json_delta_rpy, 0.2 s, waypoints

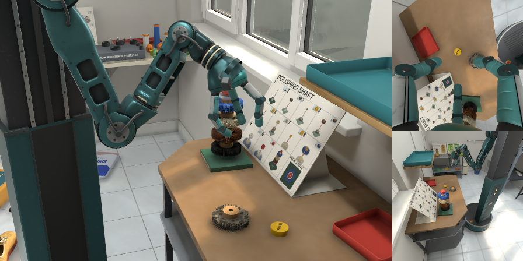R 295 331 330, 30 20 -93, -87 -35 -35, 67, tips 0 -42 153, 36 21 153, -36 21 153. Base. Camera 1034 -336 749, -74 54 -40, 59 81 0

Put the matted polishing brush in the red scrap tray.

{"arm": {"position": {"x": -21.7, "y": 14.6, "z": 4.3}, "rotation": {"roll": 1.5, "pitch": -4.5, "yaw": 7.4}, "thumb": {"thumb_x": 0.0, "thumb_y": 0.4, "thumb_z": -0.4}, "index": {"index_x": 0.7, "index_y": 0.3, "index_z": 0.3}, "middle": {"middle_x": -0.1, "middle_y": 0.5, "middle_z": 0.1}}}
